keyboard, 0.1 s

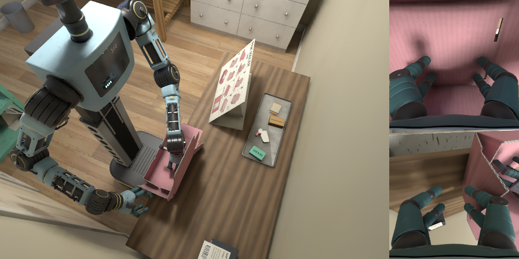R -208 1005 178, 58 80 15, 28 -37 88, 38, tips 19 -28 131, 19 26 131, -19 27 131, -19 -26 130. L -76 1096 389, 1 100 -1, 41 0 91, 79, tips 18 47 131, 19 -48 131, -19 -44 131, -19 45 131. Base. Camera 1113, 0 89 46, 100 0 0

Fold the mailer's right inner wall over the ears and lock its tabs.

R> d7 r1 w15 i1 z11 index 0 2 -1 L> x15
